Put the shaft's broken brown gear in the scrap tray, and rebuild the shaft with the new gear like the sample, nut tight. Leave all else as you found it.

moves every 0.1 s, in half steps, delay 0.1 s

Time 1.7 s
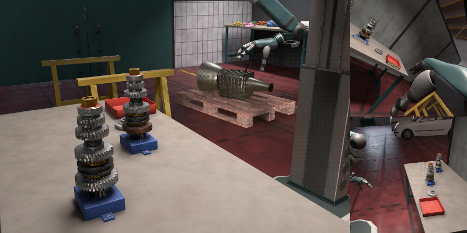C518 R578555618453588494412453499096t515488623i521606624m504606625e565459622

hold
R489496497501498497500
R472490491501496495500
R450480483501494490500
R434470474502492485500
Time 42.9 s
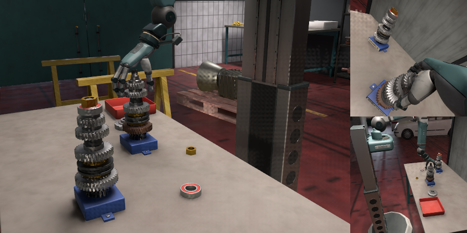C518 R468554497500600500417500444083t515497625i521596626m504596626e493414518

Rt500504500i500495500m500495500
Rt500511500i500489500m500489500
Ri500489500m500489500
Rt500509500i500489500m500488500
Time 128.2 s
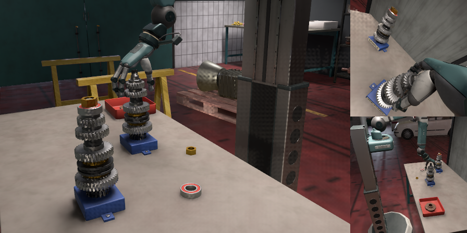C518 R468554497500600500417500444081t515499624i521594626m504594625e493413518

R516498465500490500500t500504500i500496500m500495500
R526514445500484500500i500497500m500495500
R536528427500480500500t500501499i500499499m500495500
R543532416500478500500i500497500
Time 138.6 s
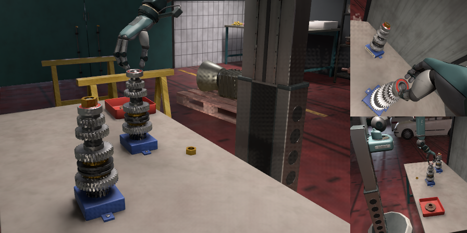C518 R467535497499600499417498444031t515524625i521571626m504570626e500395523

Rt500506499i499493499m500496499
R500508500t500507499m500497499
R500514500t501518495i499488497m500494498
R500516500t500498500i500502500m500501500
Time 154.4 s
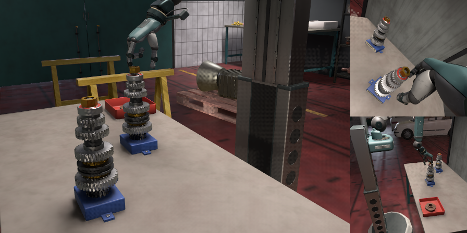C518 R475537506500600500415500447034t515514625i513582625m506543574e498396525

R528500465502488499500i503494501
R514502450502488499500
R493502453500492500500i502504500
R474502471i501507500
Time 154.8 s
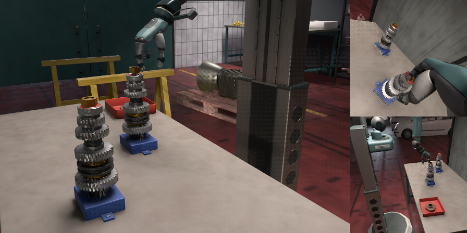C518 R478537499500600500419500441029t515514625i516572625m506543574e501396521

R465500495500504500500i500508500
R463500515500508500500i499508500
R473500532500510500500i499505500
R487500545500512500500i498500500
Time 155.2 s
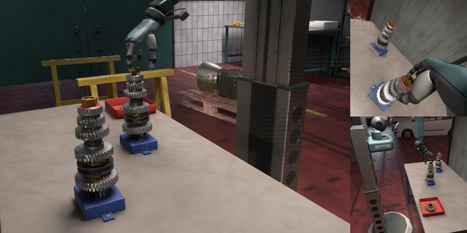C518 R471537500500600500417500445035t515514625i517585625m506543574e499397523

R507500543i498496500
R525500530i498493500
R536500506502496499500i498492500
R537500485502492499500i500490500
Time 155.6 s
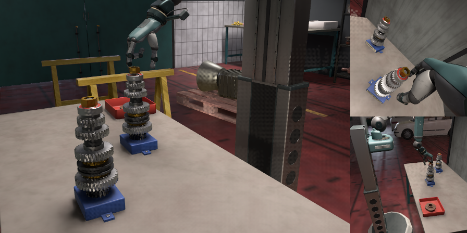C518 R474537506500600500415500447035t515514625i512585625m506543574e498396525

R531500466500488500500i502490500
R518500445500486500500i502495500
R495502449i501502501
R473502470i501505501
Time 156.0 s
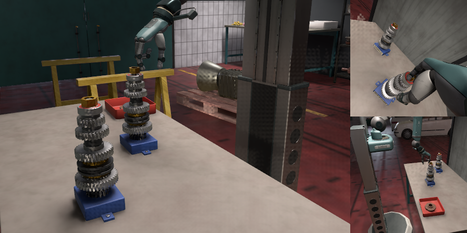C518 R478537499500600500419500441029t515514625i515573625m506543574e501396521

R464500498500504500500i500505500
R466498518500508500500i500505500
R474500534500510500500i498505500
R485500549500512500500i498500500
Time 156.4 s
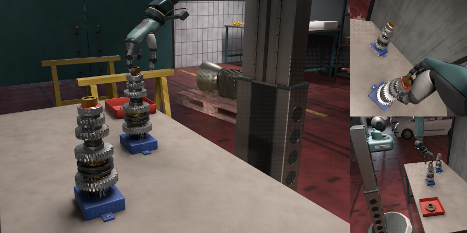C518 R471537500500600500417500445034t515514625i517584626m506543574e499397523

R506500545i498496500
R526500529i498493499
R537500504500496500500i499493499
R536500483500492500500i500495499
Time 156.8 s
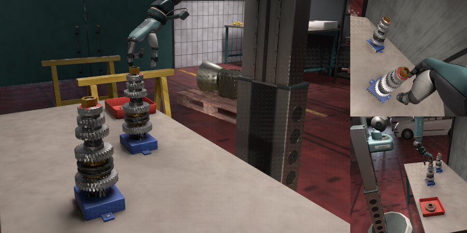C518 R475537506500600500415500447033t515514625i513580625m506543574e498396525

R528502465500488500500i502496500
R514502452500488500500i501501501
R492502456502492499500i501505501
R474502471i500507501
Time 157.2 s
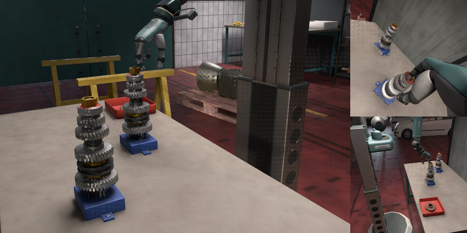C518 R478537499500600500419500441029t515514625i515573625m506543574e501396521

R465500495500504500500i500508501
R463500513500508500500i499508501
R474500515500506500500i498507500
R489500513500504500500i498502500
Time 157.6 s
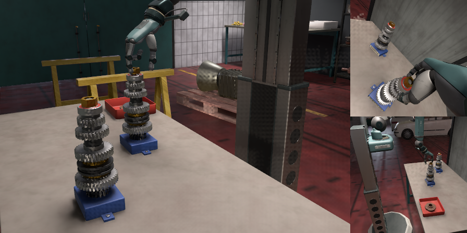C518 R471537499500600500417500444034t515514625i516583626m506543574e499397522

R497500507i498499500
Ri498497500
Ri499495500
Ri500494499
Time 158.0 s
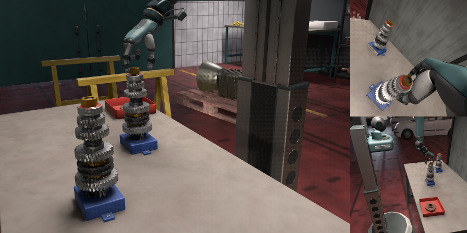C518 R471537499500600500417500444035t515514625i514585626m506543574e499397523

Ri500493499
Ri501492499
Ri501492500
R501500506i501491500
R500500523500504500500i501491500
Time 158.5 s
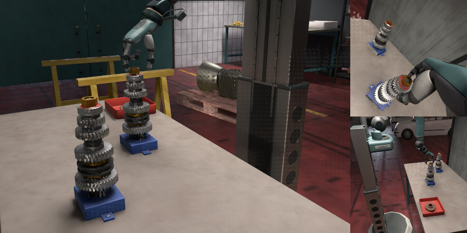C518 R470537500500600500417500445034t515514625i514583625m506543574e499397523

R503500536500508500500i501490500
R516500535
R529500525i501490499
R537500504500496500500
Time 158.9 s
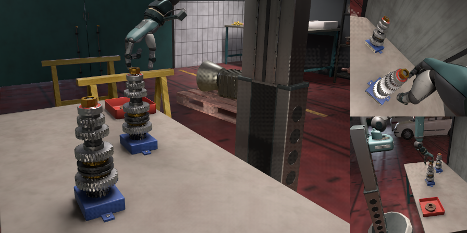C518 R473537506500600500415500448031t515514625i514577625m506543574e498397526

R537500480500490500500
R525500464500488500500i502499500
R509502457500490500500i501503501
R489502462i501505501
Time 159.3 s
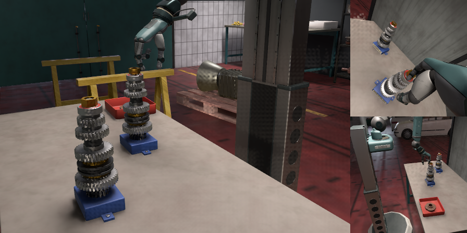C518 R478537501500600500419500442028t515514625i516570624m506543574e500397521

R473500474i500507502
R466500497500504500500i500506501
R466500518500508500500i499507501
R474500534500512500500i498506500
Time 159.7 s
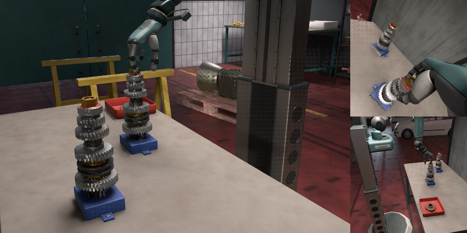C518 R472538498500600500418500443033t515514625i518581626m506543574e500397522

R488500547500512500500i497500499
R508500542
R527500526i498493499
R537500504500496500500i499492500
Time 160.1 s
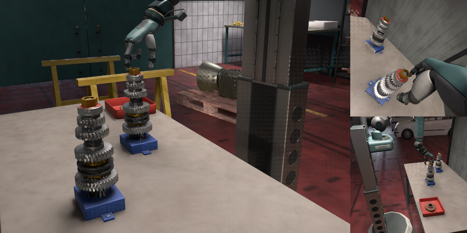C518 R473538506500600500415500448035t515514625i513586625m506543574e497397525

R537500485502490499500i501491500
R530500464502488499500i502491500
R518502445500486500500i502496500
R495502452i501503501
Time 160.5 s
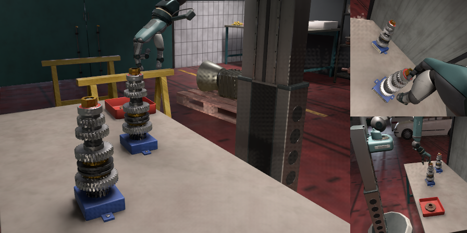C518 R478538501500600500418500442028t515514625i515571624m506543574e500397521

R474502471i501506501
R462502499500504500500i500506501
R466500518500508500500i500506500
R477500535500512500500
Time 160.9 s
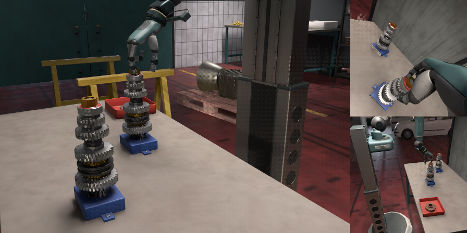C518 R472538498500600500418500443033t515514625i517581626m506543574e499397522

R488500547500512500500i498499500
R509500543i498495500
R528500528i498493500
R537500504500496500500i499492500
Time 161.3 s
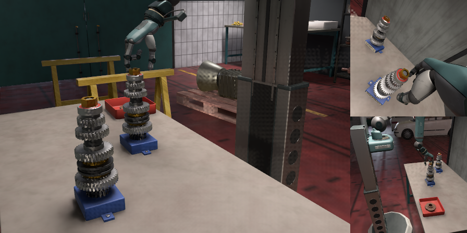C518 R473538506500600500415500448035t515514625i513585625m506543574e497397525

R536500483500490500500i501492500
R530500464500488500500i502493500
R517502446500486500500
R494504447i501504500
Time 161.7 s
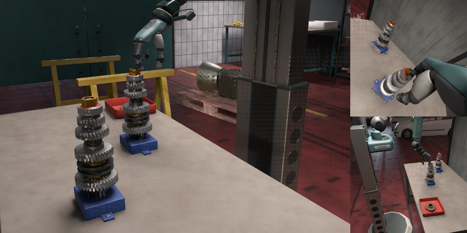C518 R478538501500600500418500442028t515514625i515570625m506543574e500397521

R473502470i501508500
R465500500499504498500i500505500
R465496516500508500500i499508501
R472498516i497511501
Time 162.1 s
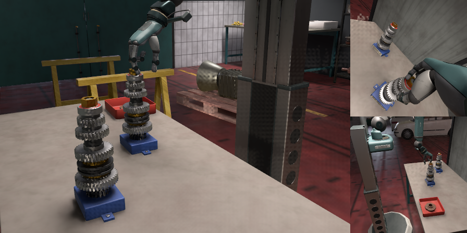C518 R474538498500600501418501442027t515514625i520569624m506543574e500398521

R474498515498506501500i496514501
R475498517i494517501
Ri493519501
Ri491521500
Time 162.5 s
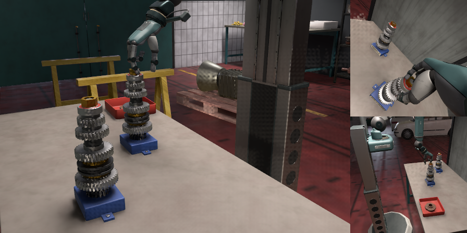C518 R474538498500600500418501443028t515514625i521570625m506543574e500398521

Ri490521499
Ri489522499
R475498517i488522498
R475498517i487523498
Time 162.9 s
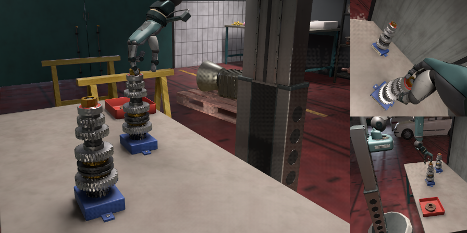C518 R474538497501600500418501443029t515514625i519574625m506543574e500398521

Ri487523497
Ri487523497
R480498517499504503500i486523497
R493498509499500503500i485523496
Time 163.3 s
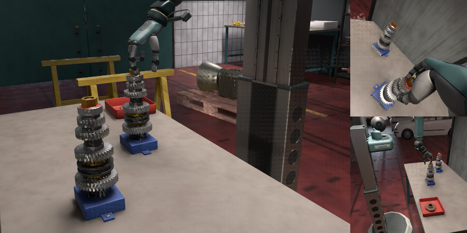C518 R473538497500600500418500443038t515514625i512591625m506543574e500398521

R513500499500496500500i498498500
R521498485500494500500i503485502
R508500482i504483502
R477500493500504500500i503489501
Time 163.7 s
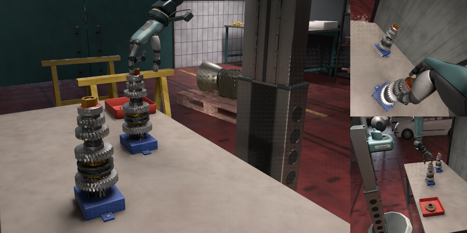C518 R476538495500600500420500440035t515514625i513584625m506543574e501398519

R459500506t500502500i502496500
R468500512504498502500i501495500
R485500509509490507500t500502500i500495500
R495500503511482510500t500503500
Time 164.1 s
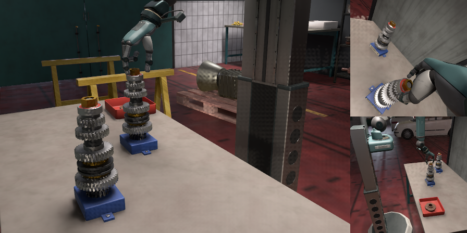C518 R470538497498600503421500439030t515516625i515577626m506543574e499398521

R497500502513476513500t501508499i501492499m500500499
R499500503515472514500t500502500i500499500m500500501
R502500499515472514500m500500501
R503500498514472515500m500500501
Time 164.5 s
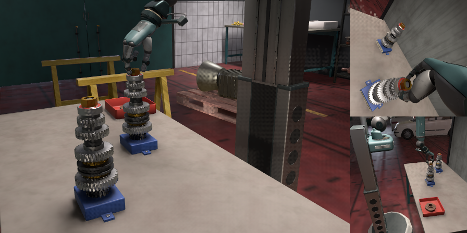C518 R469538497486598512434500425024t515519624i515574625m506543574e500398521

R503502498513472518500
R502502499512472521500
R503502501512472521500
R503502501512474521500
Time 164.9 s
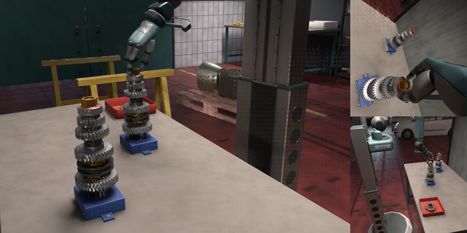C518 R469538497469594516452500412026t515518625i515575626m506543575e500400519

R503502501511474522500
R503502501510476524500
R503502501508476525500
R503504501507480524500
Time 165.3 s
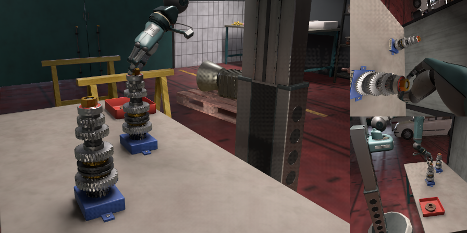C518 R468538497450585516470500405026t515518625i515575626m506543575e499403517

R503504501506482522500
R502502499506486518500
R500500500503492512500
hold
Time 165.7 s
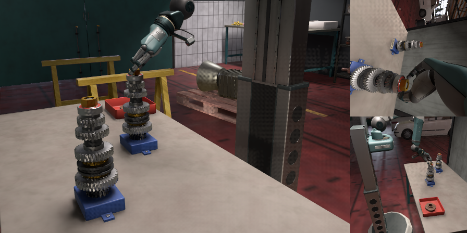C518 R468538497437577513480500402026t515518625i515575626m506543575e498407515

hold
R500500500500500500500
Rt500506500i500494500
hold
Rt500506500i500494500
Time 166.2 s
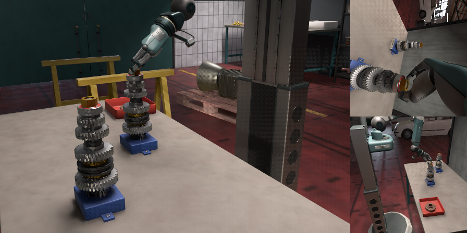C518 R468539497437577513480500402020t515522625i515571626m506543575e498408515

Rt500505500i500494500
Rt500504500i500494500
Rt500502500i500494500
Rt501512497i502487496m500500499
Rt503528490i505473489m500500497
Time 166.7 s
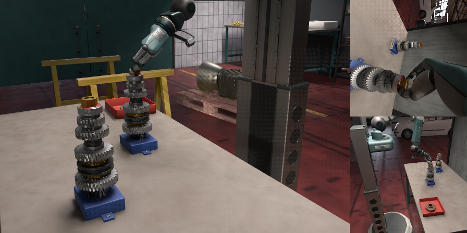C518 R468538497437577513480500402014t515526625i515566626m506543575e498408515

Rt505541481i508461479
Rt504541480i506461478m500500497
Rt503541480i504460477m500500497
Ri507460478m500500497
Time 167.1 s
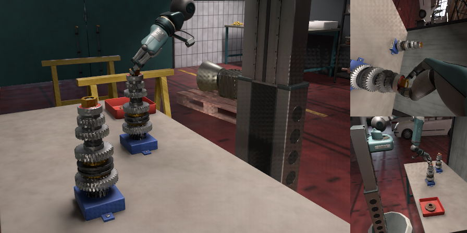C518 R468539497437577513480500402011t516528624i516565625m506544571e498408515

Rm500500497
Rm500500497
hold
Rm500500497
hold
Rm500500497
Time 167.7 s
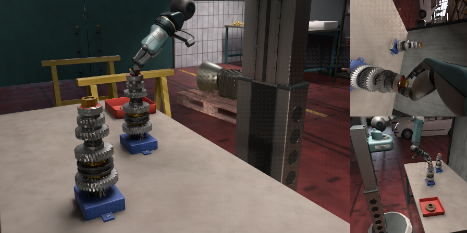C518 R468539497437577513480500402011t516528624i516565625m507544565e498408515

R502498499
hold
Rm500501499
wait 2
R501498497497506490500
R498496497495514480500
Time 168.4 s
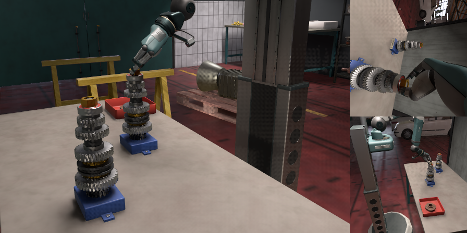C518 R468539497440579513478500402012t515528624i515564625m507545563e499407515

R496496498494520474500
R496496498492522475500
R496494498490524476500
R496494500490526476500
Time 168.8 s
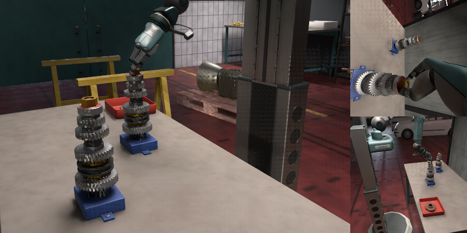C518 R468539497458589516463500407012t512527624i516564625m507545563e500402518

R496494500491526477500
R496496500489526478500t510542480i507462480
R495496503488528479500
R493494504489528481500
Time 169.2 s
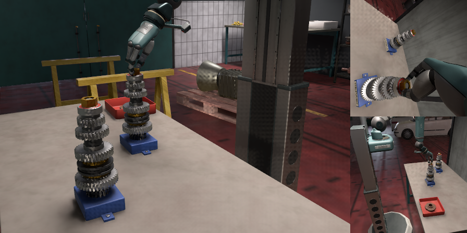C518 R468539496476596515445500416012t508527624i516563625m507545563e500399519

R493496504487530482500t515542480i507463480
R494496506485530483500
R494496506486530485500
R495496508486530485500t519542480
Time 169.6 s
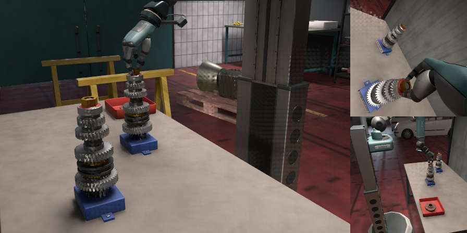C518 R468538496491599508428499430011t504528623i517562625m507545563e499398521

R493496509485530486500t521542480i506465481
R494498510486530488500t523542480
R494498510484530489500t525542479i506465481
R494498510484530489500
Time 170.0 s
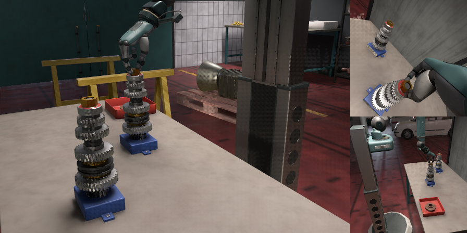C518 R468538496501600497415499447009t501529622i518561625m507545563e499399522

R494498510488522491500t528542479
R496498509
hold
R496498509
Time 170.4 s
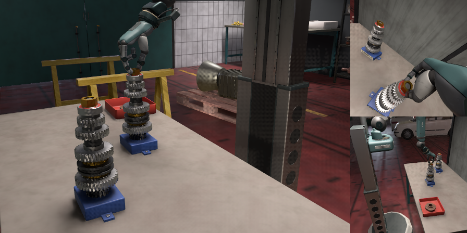C518 R468538496504600492411500455008t499530621i518561625m507545563e498399522

Rt526536485i504469484
Rt513516497i501486495
R496496509t500499500i500501500
Rt500497500i500503500
Rt501495500i500504500
Rt508486501i499512500m500499504
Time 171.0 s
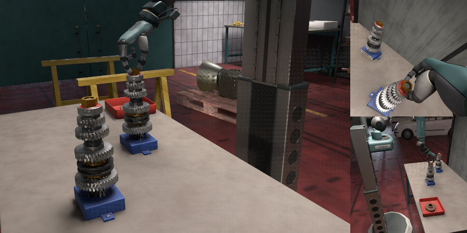C518 R468538496504600492411500455013t498527621i518566625m507545563e498398523

Rt512488502i498514500m500500506
R499500503507490503500t512493502i496513499m500500506
R500500500514478508500t509500502i498502500m500500506
R501500497515472510500i499497500m500499505
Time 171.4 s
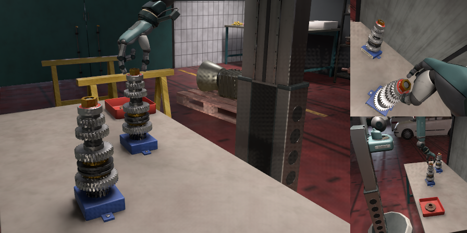C518 R468538497502600497414500449030t512517624i515580625m507544570e498398523

R502500496516472511500t503502500m500499504
R502500496516470511500t502501500
R502500496517470513500
R503500498515472514500
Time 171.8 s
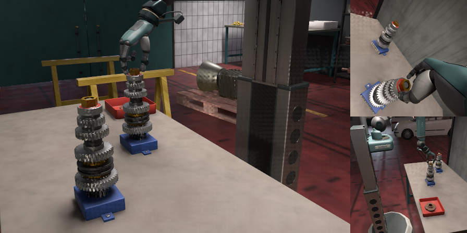C518 R468538497492599509428500431026t515518624i515576625m507543574e499398521

R503502498514472515500
R503502498512472516500
R506500499513472518500
R506500499513472518500
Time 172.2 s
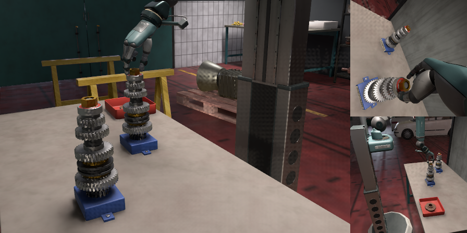C518 R468538497477596515444500417026t515518624i515576625m507543574e500399520

R504502500511474519500
R504502500510474520500
R504502500511476522500
R503502501506484515500
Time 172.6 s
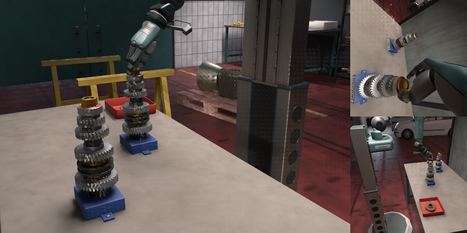C518 R468538497459590517462500408026t515518624i515576625m507543574e500401518

hold
hold
R500500500500500500500t500503500i499497500
Rt500504500i499495500
Rt500504500i500495500
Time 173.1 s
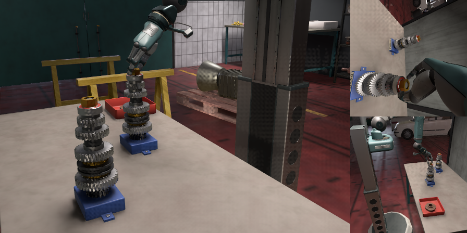C518 R468538497457589517464500407023t515520624i515574625m507543574e500402518

Rt500504500i500495500
Rt500504500i500495500
Rt500504500i500495500
Rt500504500i500495500
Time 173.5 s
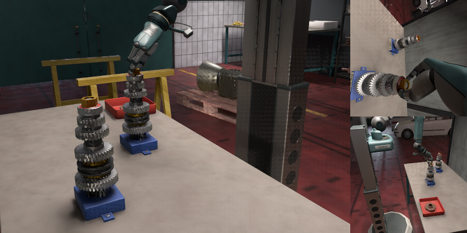C518 R468538497457589517464500407016t515524624i515568625m507543574e500402518

Rt500501500i500495500
Rt501505499i501494499
Rt503528490i505473489m500501498
Rt506547476i509457474m500500497
Rt508553467i510451465m500500497
Rm500500497
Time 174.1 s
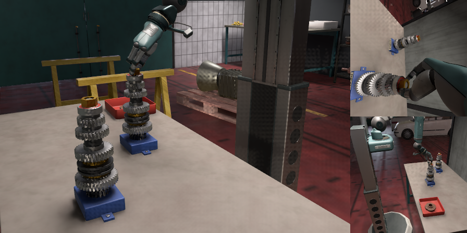C518 R468538497457589517464500407011t516528624i517564625m507543572e500402518

Rt508552467i511450464m500500497
Rt508551468m500500497
Rt508549469m500500497
hold
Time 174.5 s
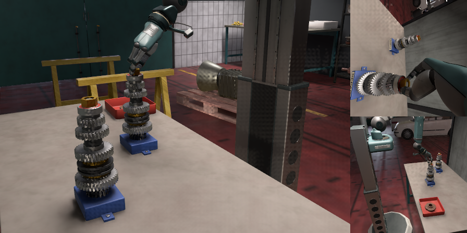C518 R468539497457589517464500407010t515530623i515566625m507543568e500402518

Rm500500497
R495496496496508493500
R495496496493520484500
R493496497489526478500m500501498
